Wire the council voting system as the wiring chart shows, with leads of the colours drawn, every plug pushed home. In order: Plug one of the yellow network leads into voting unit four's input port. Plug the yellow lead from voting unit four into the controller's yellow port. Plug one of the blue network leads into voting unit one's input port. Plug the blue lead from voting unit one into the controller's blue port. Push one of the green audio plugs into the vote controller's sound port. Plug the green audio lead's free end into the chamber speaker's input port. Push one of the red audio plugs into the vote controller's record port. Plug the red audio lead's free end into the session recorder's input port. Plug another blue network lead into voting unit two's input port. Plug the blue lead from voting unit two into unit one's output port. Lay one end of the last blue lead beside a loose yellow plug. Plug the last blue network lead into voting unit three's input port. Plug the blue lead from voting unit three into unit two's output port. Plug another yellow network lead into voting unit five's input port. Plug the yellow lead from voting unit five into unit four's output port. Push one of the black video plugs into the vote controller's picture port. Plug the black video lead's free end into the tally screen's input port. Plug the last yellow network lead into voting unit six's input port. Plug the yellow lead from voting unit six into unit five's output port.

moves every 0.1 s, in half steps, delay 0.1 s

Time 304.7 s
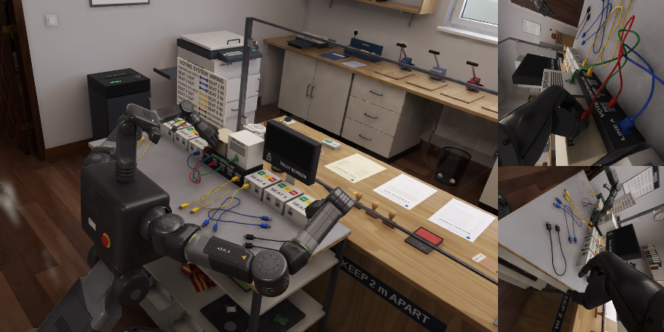C529 R584719539532593520447500585018t515524625i516570626m507544575r490540566l479539560e535698458 L483736714546582533436505577002t518464624i516438626m507455563r490457556l478458551e396697663

R511518454505538493500 L468466472t498509500i499493499m500501504r500502503l501502502
R511516457503538492500 L454456465497500505500t497513501i499490500r500501503l501502503
R511516461502536494500 L442452461494498508500m500501508r500502506l501502506
R510518463502538494500 L433452460492498514500i500497500r500501504
R510516463502538494500 L427458458491498516500m500500506
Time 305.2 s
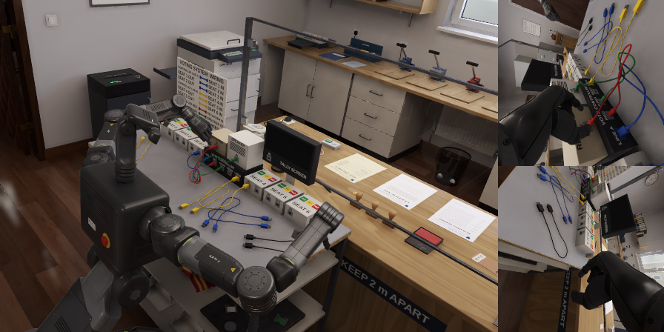C529 R588724528542590510478500598018t515524625i516570626m507544575r490540566l479539560e527700446 L471726706541586531435504576019t516477624i515428626m507457570r490459562l479461557e380693662

R511514464501538491500 L424460458491498516500m500500502r500500502l500500502
R511516464500538493500 L423462460490496515500m500500502l500500502
R510516465500538493500 L425464461490496515500r500500502e447484484
R510516465499538492500 L431468466491498516500r500500502
R510516465499538492500 L444474472493498513500
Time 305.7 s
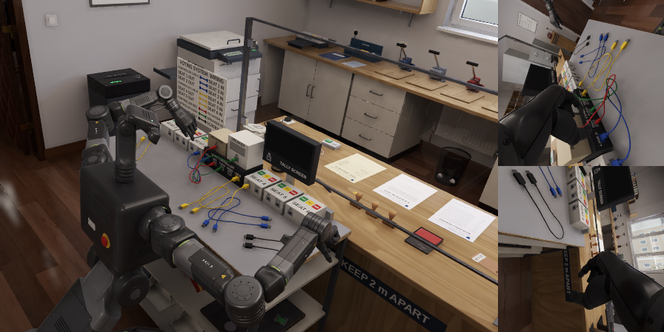C529 R591728519548587495511500599018t515524625i516570626m507544575r490540566l479539560e520701439 L452718696529592525433501574020t515478624i515429626m507457574r490459565l479461559e365689659

R512514467497538493500 L461480482r500501501
R512514469497538493500 L478490489496500502500r500501501
R512516469497538493500 L491494496
R512516469497538493500 L496498499499500502500
R513516468497538493500
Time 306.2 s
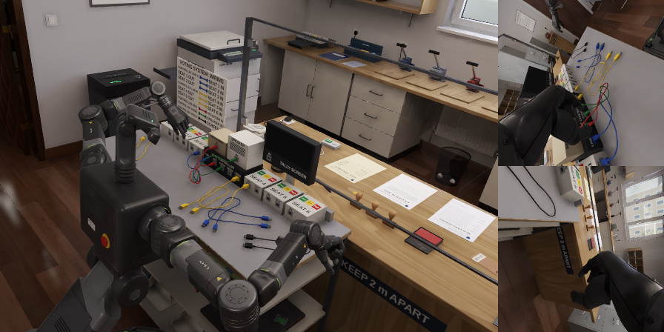C529 R594732510549584476544500590018t515524625i516570626m507544575r490540566l479539560e517701436 L446715693526594523432500574020t515478624i515429626m507457574r490460566l479461559e361689657

R512514469497536493500
R512516467495538494500
R513514468495538494500 L500498500
R513514468495538494500
R513516468495538494500
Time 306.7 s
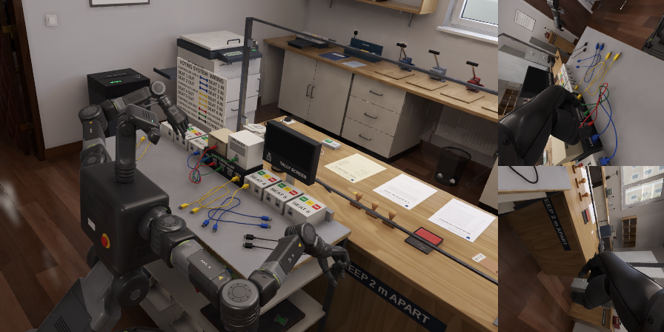C529 R597736500542580458571499571018t515524625i516570626m507544575r490540566l479539560e519701437 L446715693525594523432500574020t515478624i515429626m507457574r490460566l479461559e362689657

R513516468493538495500
R514516466493538495500
R516516467493538495500
R516516464492538497500
R516518464494538498500
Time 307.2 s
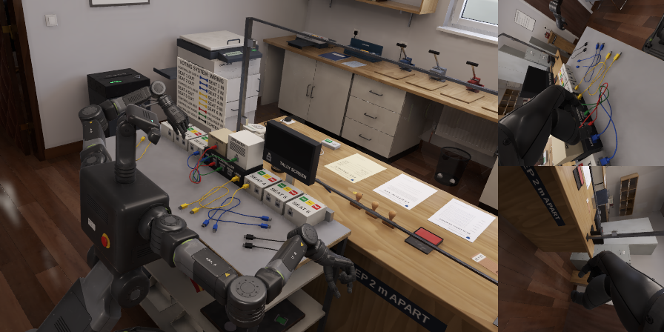C529 R601741490526576441592500540018t515524625i516570626m507544575r490540566l479539560e523702442 L446715693525594523432500574020t515478624i515429626m507457574r490460566l479461559e362689657

R518518461494538498500
R518518461492536497500
R517518458491536499500
R517518456493538500500e523500526
R519520457493538500500e523498529
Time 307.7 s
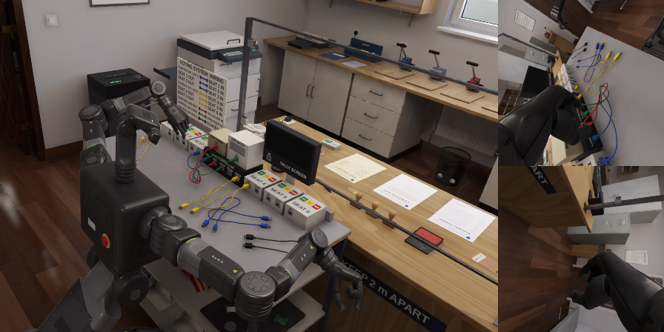C529 R605746480508573432599500511018t515524625i516570626m507544575r490540566l479539560e529703448 L446715693525594523432500574020t515478624i515429626m507457574r490460566l479461559e362689657

R519516460494534498500
R516516464494526498500
R510510473496518499500
R504506483497510500500
R500502493
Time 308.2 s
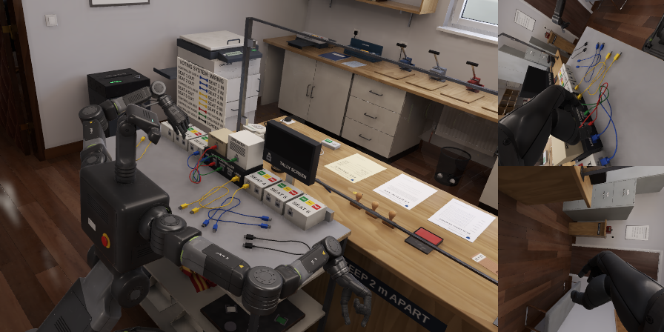C529 R608749472493570429600500490018t515524625i516570626m507544575r490540566l479539560e532704453 L446715693525594523432500574020t515478624i515429626m507457574r490460566l479461559e362689657

R500498497500502500500
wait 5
R499498502
hold
hold
hold
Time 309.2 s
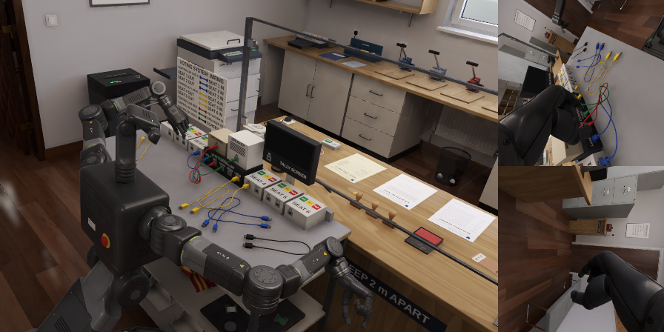C529 R608750472492570429599500489018t515524625i516570626m507544575r490540566l479539560e533704453 L446715693525594523432500574020t515478624i515429626m507457574r490460566l479461559e362689657

B500501500
B500506500
B500512500
B500519500
B500526500
B500532500
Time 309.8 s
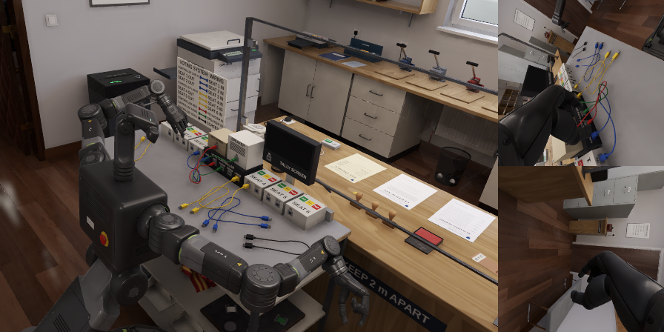C529 R603750478492570429599500489018t515524625i516570626m507544575r490540566l479539560e527704459 L441715698525594524432500574020t515478624i515429626m507457574r490460566l479461559e356689663

B499537500
B499542499
B500549499
B500553500
B499557500
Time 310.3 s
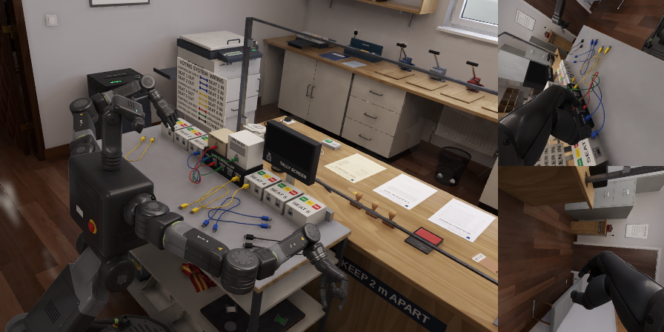C529 R589750492492570429599500489018t515524625i516570626m507544575r490540566l479539560e511704476 L427715713525594524433500574020t515478624i515429626m507457574r490460566l479461559e340689680

B499560499
B500565499
B500567500
B499570500
B499570500
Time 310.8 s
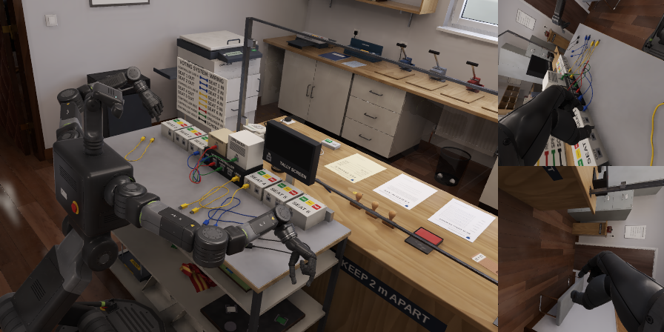C529 R566750517492570429599500489018t515524625i516570626m507544575r490540566l479539560e488704501 L405715738525594523433500574020t515478624i515429626m507457574r490460566l479461559e317689706

B499571499
B499572499
B499572499
B500571500
B500569500
